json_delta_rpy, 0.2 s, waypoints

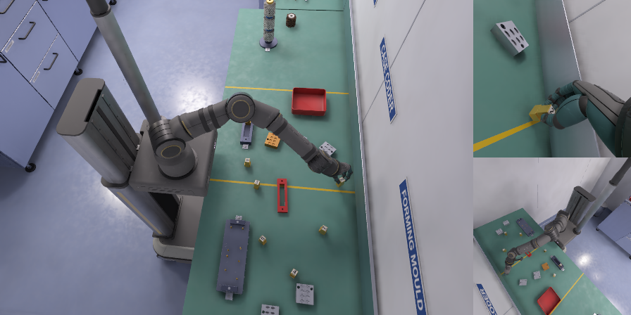R 672 27 55, 19 -24 -95, 80 61 0, 13, tips 13 28 105, 20 54 105, 5 53 105. Base. Camera 401 -504 1142, -11 48 -87, 99 12 -6

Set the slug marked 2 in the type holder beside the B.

{"arm": {"position": {"x": -57.3, "y": 29.9, "z": 14.8}, "rotation": {"roll": -0.2, "pitch": 1.0, "yaw": -5.1}, "grip": 0.00, "thumb": {"thumb_x": 1.9, "thumb_y": 16.2, "thumb_z": -5.5}, "index": {"index_x": -1.5, "index_y": -6.8, "index_z": -1.8}, "middle": {"middle_x": -0.3, "middle_y": -7.0, "middle_z": -2.9}}, "base": {"forward": -0.1, "left": 0.1, "turn_left": 0.0}}
